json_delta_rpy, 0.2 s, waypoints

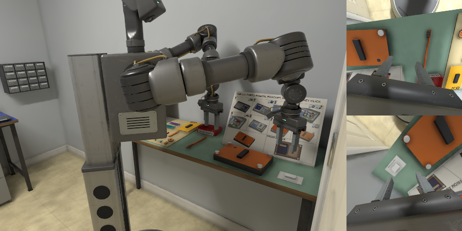R 602 -111 926, 0 0 -100, -20 98 0, 60. L 381 153 932, 1 0 -100, -43 90 0, 60. Base. Camera 83 -805 1299, 11 95 -30, 99 -13 -4

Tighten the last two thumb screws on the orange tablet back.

{"right": {"position": {"x": 8.8, "y": -0.6, "z": 5.2}, "rotation": {"roll": -0.1, "pitch": -0.2, "yaw": 0.0}}, "left": {"position": {"x": 0.2, "y": -0.2, "z": -0.7}, "rotation": {"roll": 0.1, "pitch": 0.4, "yaw": -0.1}}}
